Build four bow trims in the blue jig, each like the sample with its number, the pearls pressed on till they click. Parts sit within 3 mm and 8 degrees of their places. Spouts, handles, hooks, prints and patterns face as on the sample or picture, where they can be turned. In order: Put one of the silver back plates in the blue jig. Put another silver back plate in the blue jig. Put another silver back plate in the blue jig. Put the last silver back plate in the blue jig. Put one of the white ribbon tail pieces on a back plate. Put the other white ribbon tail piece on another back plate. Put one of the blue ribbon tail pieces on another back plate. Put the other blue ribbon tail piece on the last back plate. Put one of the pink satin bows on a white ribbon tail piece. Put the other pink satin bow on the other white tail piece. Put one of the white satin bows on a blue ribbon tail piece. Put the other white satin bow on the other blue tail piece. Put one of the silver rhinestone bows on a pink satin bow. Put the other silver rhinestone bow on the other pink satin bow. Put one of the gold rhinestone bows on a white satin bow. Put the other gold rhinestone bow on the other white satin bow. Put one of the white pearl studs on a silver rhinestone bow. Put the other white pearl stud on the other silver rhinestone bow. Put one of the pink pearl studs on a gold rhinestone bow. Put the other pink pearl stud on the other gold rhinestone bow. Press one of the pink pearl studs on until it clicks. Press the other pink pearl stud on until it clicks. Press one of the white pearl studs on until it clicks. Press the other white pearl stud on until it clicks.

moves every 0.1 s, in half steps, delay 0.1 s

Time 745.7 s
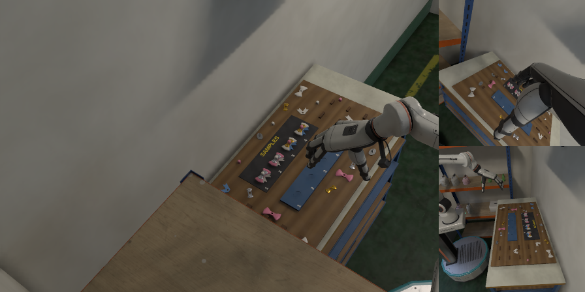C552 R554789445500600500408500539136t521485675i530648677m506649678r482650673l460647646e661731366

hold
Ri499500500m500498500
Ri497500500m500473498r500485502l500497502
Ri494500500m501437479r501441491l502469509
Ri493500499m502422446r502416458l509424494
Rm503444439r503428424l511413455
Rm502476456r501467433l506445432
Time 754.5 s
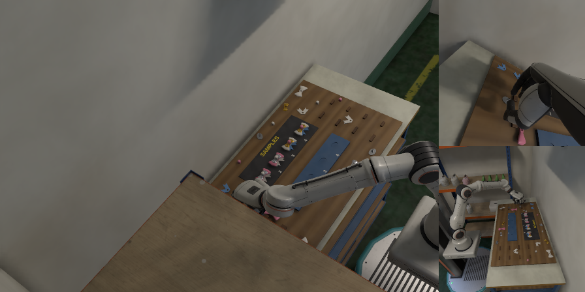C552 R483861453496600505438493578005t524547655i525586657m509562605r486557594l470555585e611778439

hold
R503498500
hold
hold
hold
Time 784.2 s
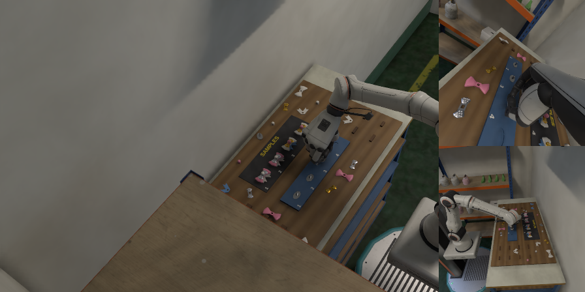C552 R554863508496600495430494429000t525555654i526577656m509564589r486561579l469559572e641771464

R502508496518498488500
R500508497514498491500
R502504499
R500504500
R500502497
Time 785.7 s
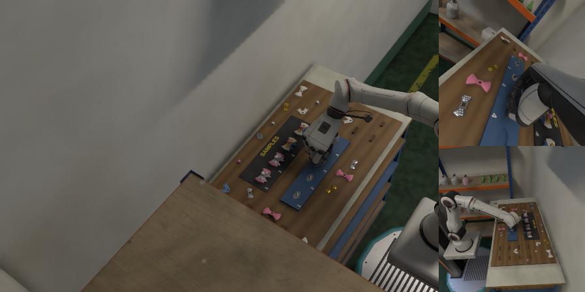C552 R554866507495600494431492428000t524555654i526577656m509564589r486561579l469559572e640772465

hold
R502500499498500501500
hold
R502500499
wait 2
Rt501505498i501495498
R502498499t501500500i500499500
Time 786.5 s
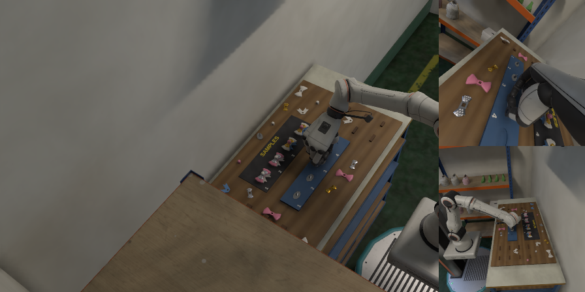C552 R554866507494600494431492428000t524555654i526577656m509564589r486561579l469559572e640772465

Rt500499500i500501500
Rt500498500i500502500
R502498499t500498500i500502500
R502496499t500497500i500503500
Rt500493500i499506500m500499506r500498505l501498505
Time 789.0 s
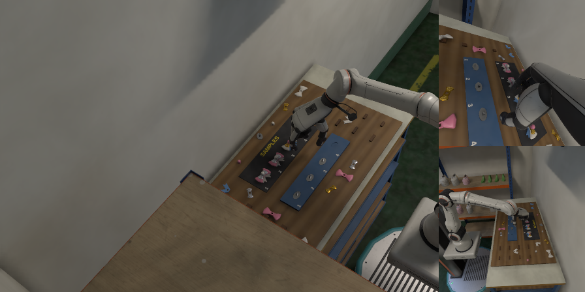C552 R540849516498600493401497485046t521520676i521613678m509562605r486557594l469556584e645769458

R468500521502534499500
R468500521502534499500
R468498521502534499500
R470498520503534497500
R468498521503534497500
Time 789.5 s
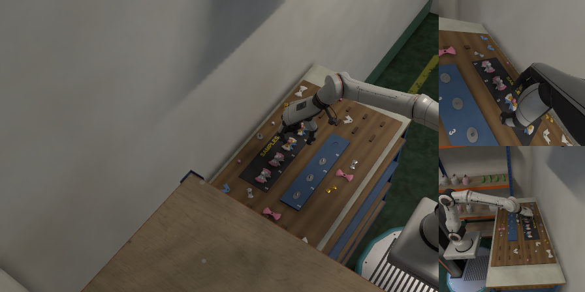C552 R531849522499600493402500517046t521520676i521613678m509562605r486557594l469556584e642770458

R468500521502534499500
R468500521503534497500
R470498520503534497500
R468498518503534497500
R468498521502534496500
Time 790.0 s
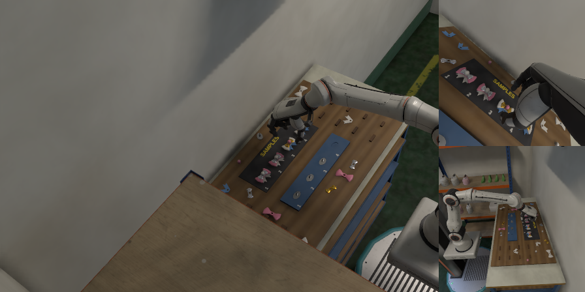C552 R522849528500600493413504548046t521520676i521613678m509562605r486557594l469556584e637771460

R465500521502534496500
R467500522503534497500
R470500520503534497500
R470502520503534497500
R470508520502534496500
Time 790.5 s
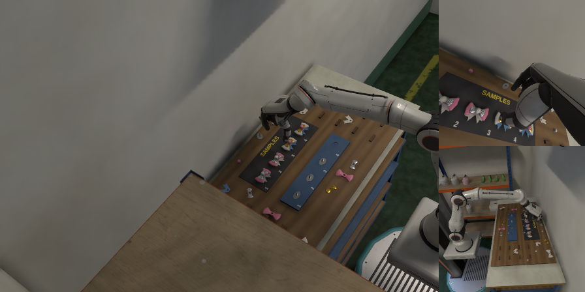C552 R513849534501600493433506574046t521520676i521613678m509562605r486557594l469556584e627775463

R470512520502534496500
R471520519502534496500
R474526516502530496500
R483534511503522497500
R494534505502512499500
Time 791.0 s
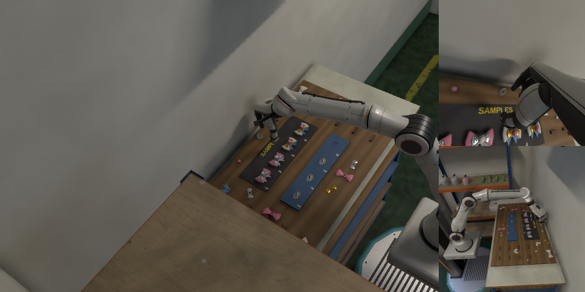C552 R505854539502600493459507591046t521520676i521613678m509562605r486557594l469556584e614782467

R500520500502504499500
hold
hold
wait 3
R504498502
hold
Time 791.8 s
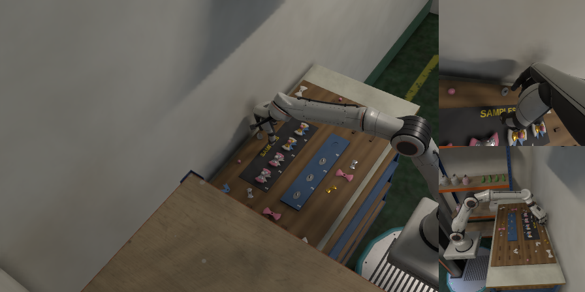C552 R504858539503600494463507593046t521520676i521613678m509562605r486557594l469556584e612784468

hold
hold
R503506497
R502514496498502501500
R500516497
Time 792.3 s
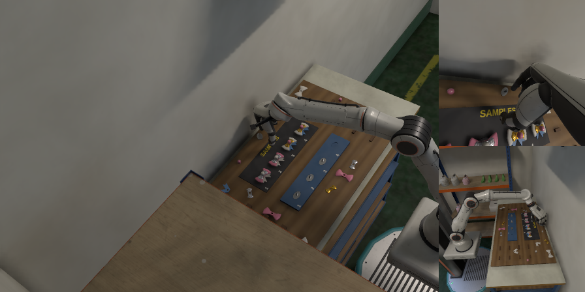C552 R505859539503600494463507593046t521520676i521613678m509562605r486557594l469556584e612784468

R502512499
R503508500
R502504499
R498500494
R493500488
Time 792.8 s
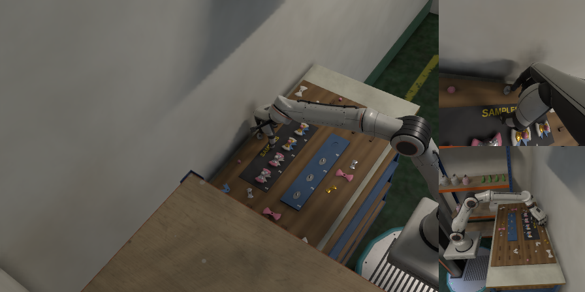C552 R504862539503600493463507593046t521520676i521613678m509562605r486557594l469556584e611784468

R490500485
R492500484
R492500484i501499501
R489500483
R489500483
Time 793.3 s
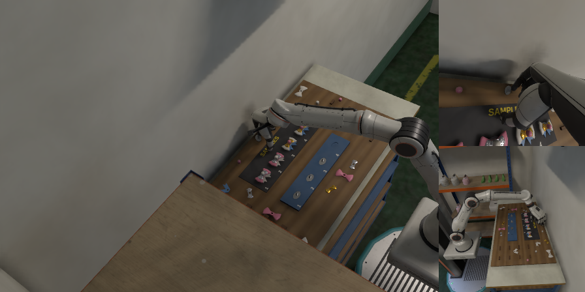C552 R502862535503600494464507593046t521520676i521614678m509562605r486557594l469556584e610785467

R489500483
R490500482i501497500
R492500484i501497500
R490500485
R491500486i501498499
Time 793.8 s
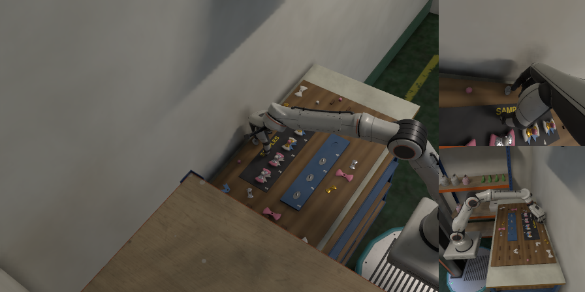C552 R499862531503600494464507593046t521520676i521613679m509562605r486557594l469556584e608786466

R495498491
R502494499
R504484502
R505476503i499501500
R504470502
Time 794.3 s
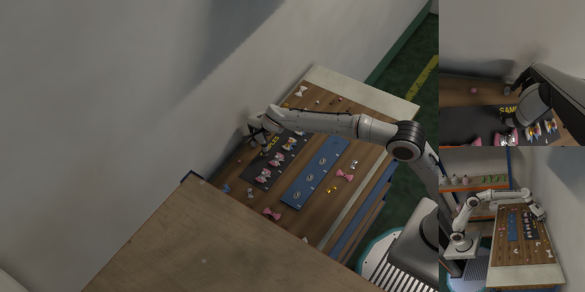C552 R497861529503600493463507593045t521520676i522611678m509562605r486557594l469556584e608786465

R503472503
R501480502i500501500
hold
hold
R505508496501498502500
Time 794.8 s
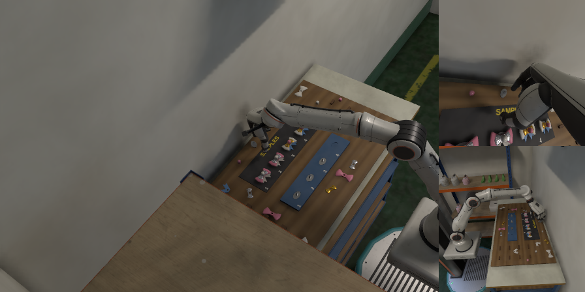C552 R497856530503600493463507593046t521520676i521613678m509562605r486557594l469556584e608786465

R505516493
R505512493500498500500
hold
R503496500
hold
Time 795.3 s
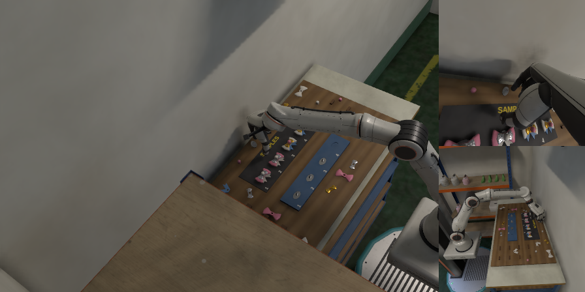C552 R498859529503600494462507592046t521520676i521613678m509562605r486557594l469556584e609785465

hold
hold
R503506500
R501512502
R501514502
R503512500
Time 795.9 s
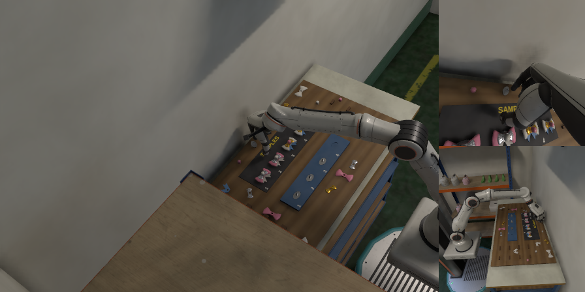C552 R498860529503600494462507592046t521520676i521613678m509562605r486557594l469556584e609785465

R503508500
R502504499
R498502494
R494500489
R491500486
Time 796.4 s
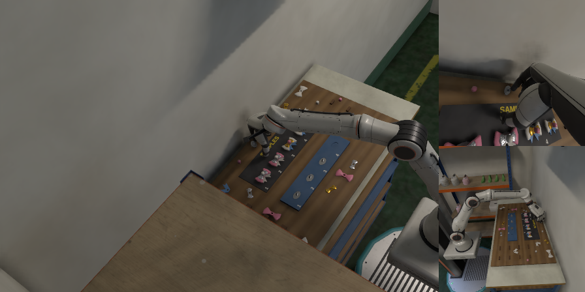C552 R497862529502600494462507592046t521520676i521613678m509562605r486557594l469556584e608786465

R493500485i500500501
R493500485500500500500
R491500486
R489500486i501498500
R490500485
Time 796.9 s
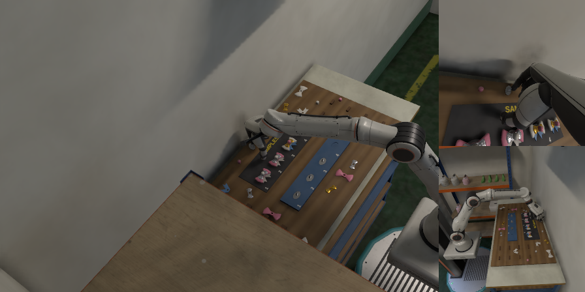C552 R495862525502600494462506592047t521520676i520615678m509562605r486557594l469556584e607786464

R493500485i501498500
R491500486i501498500
R491500486
R493500488i501498500
R496498493i501498500
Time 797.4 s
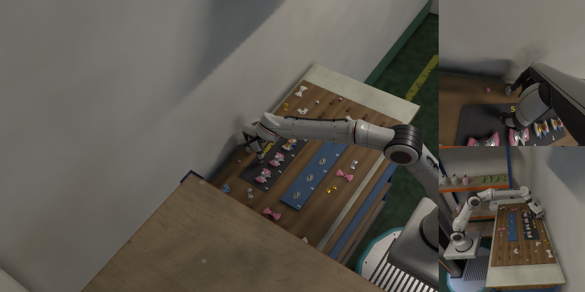C552 R492862522502600494463506593046t521520676i521614678m509562605r486557594l469556584e605788463

R502494499i501498500
R504486502
R505476503i499500500
R505470503i499501500
R504470502
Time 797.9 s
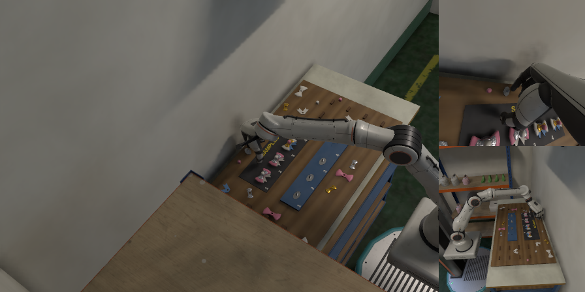C552 R491860521503600494462507592045t521520676i522612678m509562605r486557594l469556584e605788463

R503480500i500501500
hold
hold
hold
R499506498
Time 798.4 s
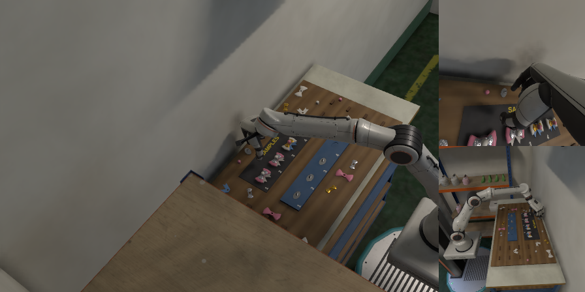C552 R491856521503600494462507592046t521520676i521613678m509562605r486557594l469556584e605787463

R497514497
R499512498
hold
hold
R503504500
R503512500
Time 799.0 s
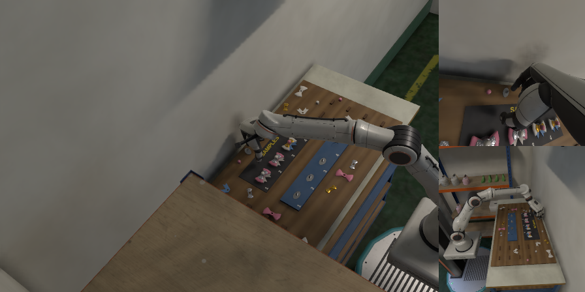C552 R491858521503600494462507592046t521520676i521613678m509562605r486557594l469556584e604788463

R504516499
R504512499
R503506500
R500504500
R498502494
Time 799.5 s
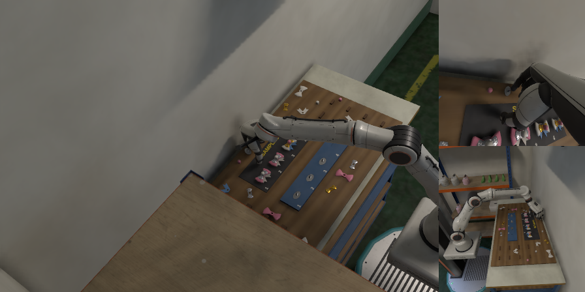C552 R491862521502600494462507592046t521520676i521613678m509562605r486557594l469556584e604788463

R494500487
R490500485
R490500485
R490500485
R492500484
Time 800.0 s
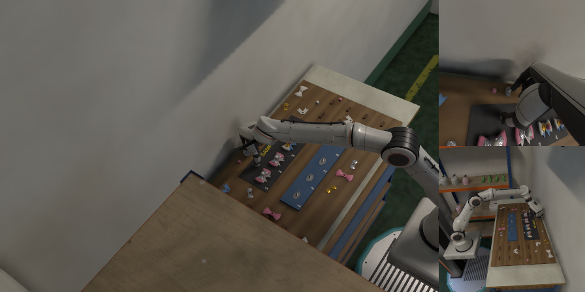C552 R489862518502600494462506592046t521520676i521614678m509562605r486557594l469556584e603789462

R491500486i501499500
R490500485
R490500485
R491498486
R496496493
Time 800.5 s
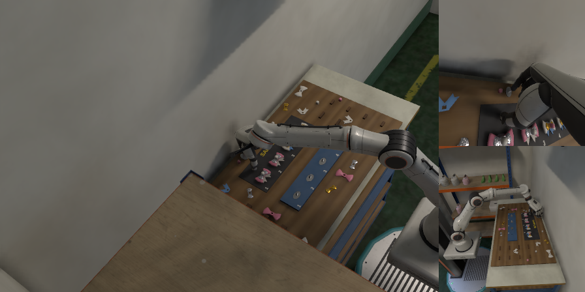C552 R485862514502600494462506592046t521520676i521614678m509562605r486557594l469556584e601791461

R503492500
R505484503i500499500
R505476503
R504470502
R504470502
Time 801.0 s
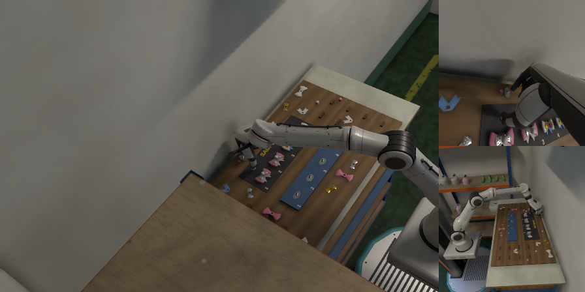C552 R485860513502600494462507592046t521520676i522613678m509562605r486557594l469556584e600791460

R501480502
hold
R503500500
hold
hold
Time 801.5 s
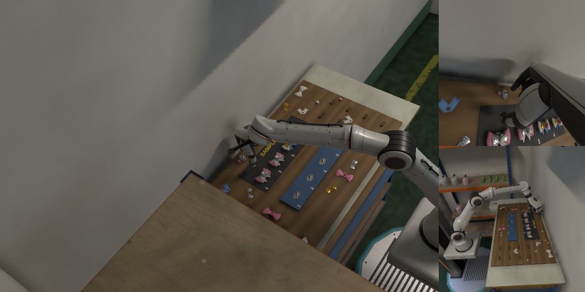C552 R485856513503600494462507592046t521520676i522613678m509562605r486557594l469556584e600791461

hold
R503486500
R499472498498502504500
R491462492496502508500
R484470487495500512500
R480500485494500515500
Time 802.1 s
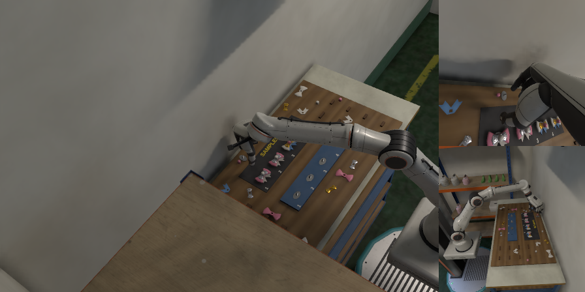C552 R484851512500600492463507593046t521520676i522613678m509562605r486557594l469556584e601790460

R481530487493500516500
R491544492495500512500
R500536497498502507500
R503518500498502504500
R503504500
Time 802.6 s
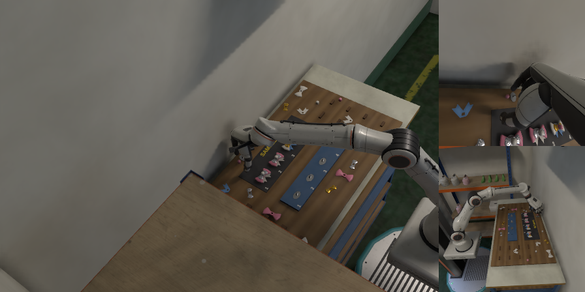C552 R479858509489599488463507592046t521520676i522613678m509562605r486557594l469556584e603788460

hold
hold
R502502499504498492500
R499506498507498484500
R496510498509498480500
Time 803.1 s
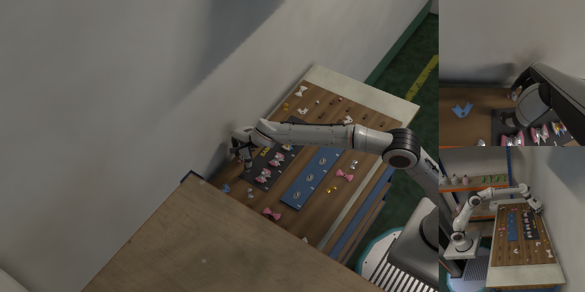C552 R479858509490599488462507592046t521520676i522613678m509562605r486557594l469556584e602789460

R497510497509498482500
R500510497505498491500
R503510500502500496500
R503506503
R503504500
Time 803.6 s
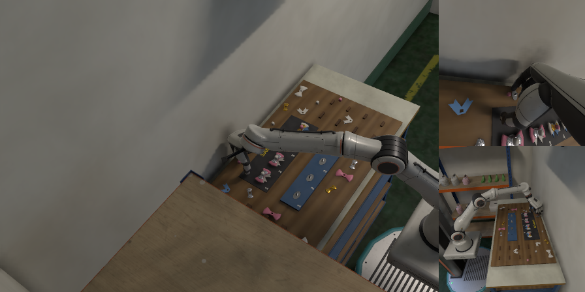C552 R479862509503600494462507592046t521520676i522613678m509562605r486557594l469556584e595795460

R508500501i500501500
R517500502
R521500503
R523500502i499500500
R520500502
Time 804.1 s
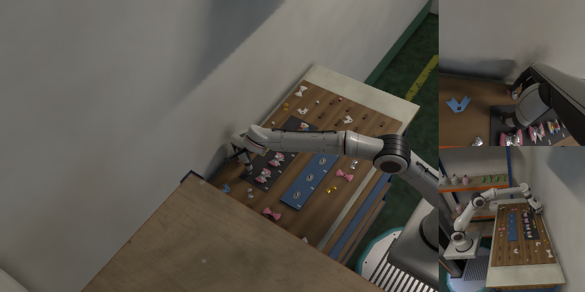C552 R481862510503600494462506592046t521520676i522613678m509562605r486557594l469556584e597793459

R520500502
R520500502
R518500500
R511498501
R503494500
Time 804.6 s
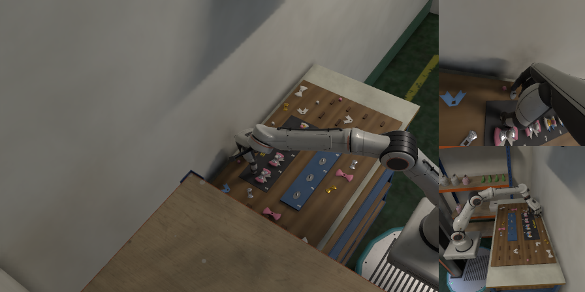C552 R486862510502600494462506592046t521520676i521613678m509562605r486557594l469556584e601789459

R500484500
R499476498
R500470500
R503472500
R503480500
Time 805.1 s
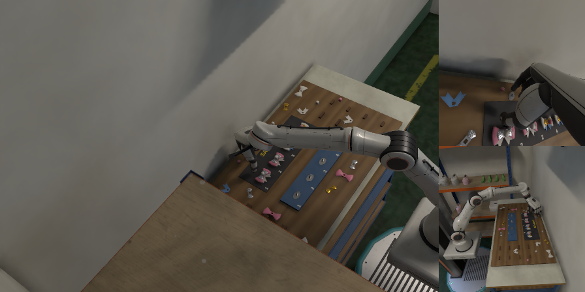C552 R486858510503600494463507593046t521520676i521613678m509562605r486557594l469556584e601790459

hold
hold
hold
R504492507501488502500t500501499i500497495
R503488513501476504500t501505492i501492485
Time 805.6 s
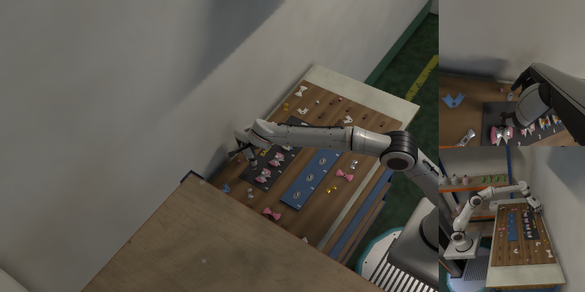C552 R485856510503600494462507592046t521520676i521613678m509562605r486557594l469556584e601790459

R504488515502470506500t501510483i502489479
R505492512502466506500t501508483i502490484
R506496511504464505500t500503491i502490493
R505496509505466506500t501505493i501490499
R503496510504466507500t502510496i502488500
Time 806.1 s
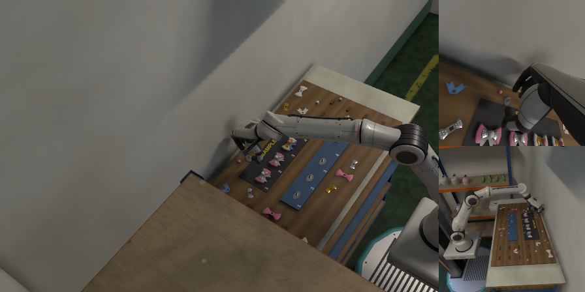C552 R486855513501600498435503576027t522530659i524596657m509562605r486557594l469556584e608785461

R503498510502466506500t502510496i501495500
R505498512504466505500t501508499i501495500
R505500509504466505500t500506500i500498500
R506500511504466505500t500497500
R506500511503466503500t500501499i500494498m500500498r500501497l501500498
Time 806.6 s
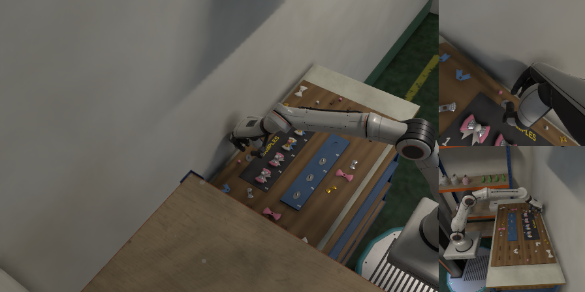C552 R486855516498600501414497551010t524543655i525587657m509562605r486557594l469556584e613782463

R505502509503466503500t500502500i500499500m499500500r500501500l501500500
R504504507504466505500t500506500
R504506507505466503500t500503500i500501500r500500501
R504506507504466502500t501506498i501495498m500500497r500500497l500500498
R504506505504466502500t501500500i499500500m500500501r499500500l500499500
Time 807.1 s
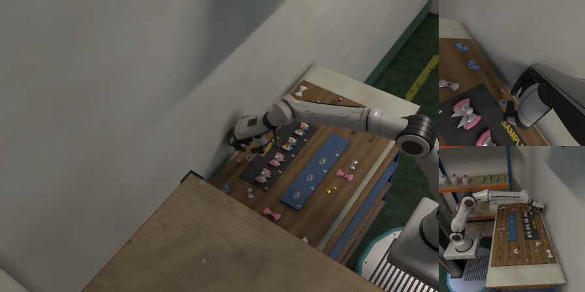C552 R486857518495600505402494520006t524546654i526585656m508562605r486557594l470556584e614782466

R504506505504466502500t500501501i499502501r500500501
R504508502504466502500
R504512502504466502500l500500501
R503516500504470502500
R504520502503476500500
